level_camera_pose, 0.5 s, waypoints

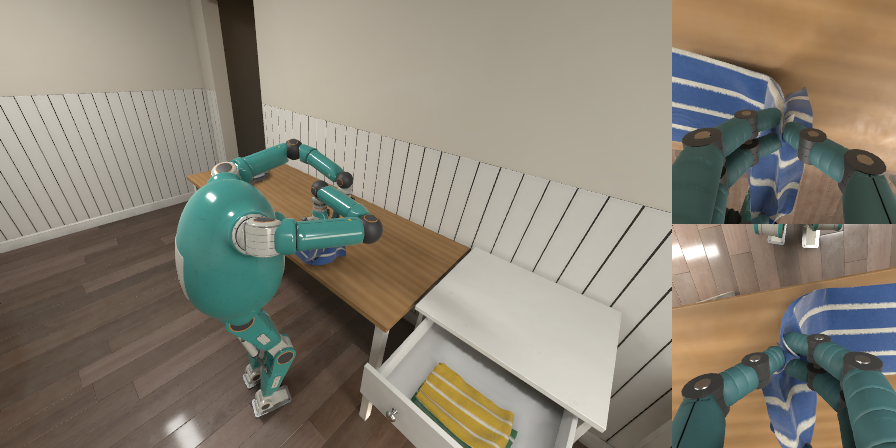R -38 696 1005, 1 100 -1, -62 1 79, 0, tips 0 -7 143, 12 8 146, -12 7 145. L 60 692 1098, 0 100 -1, 76 -1 -65, 0, tips 0 7 144, 12 -10 146, -12 -9 146. Base. Camera 1666, 2 52 85, 100 -5 0
R490674501501600499438501579000t500500500i500500500m500500500 L515673525500600499576499435000t500500500i500500500m500500500 B500500500

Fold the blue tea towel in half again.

Rt500507497i500493497m500493497 Lt500491496i500508497m500508497 B498507500
